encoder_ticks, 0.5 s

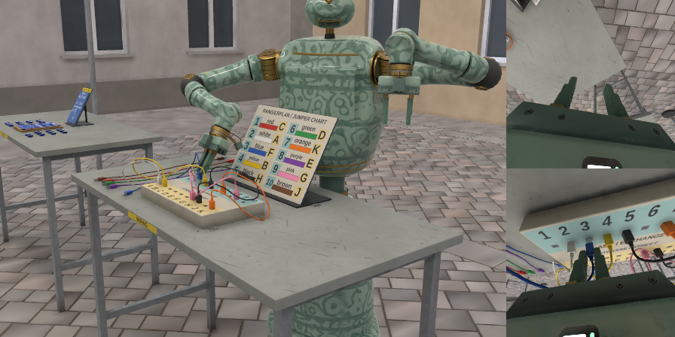R joints 75 52 -96 120 63 -96 125, 475 -248 938, 51 -17 -84, 31 95 0, 14. L joints 86 81 -62 126 137 -128 110, 372 378 1145, 16 5 -99, -35 94 -1, 50. Torso joints 382. Base. Camera 1866 925 1395, -80 -55 -24, -57 82 -1
2903,2635,951,3414,2769,961,3475,14,3028,2967,1344,3478,3610,592,3300,50,382,0,0,2048

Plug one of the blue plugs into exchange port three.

2889,2628,948,3400,2748,975,3474,0,3028,2966,1344,3477,3610,592,3300,50,382,0,0,2048
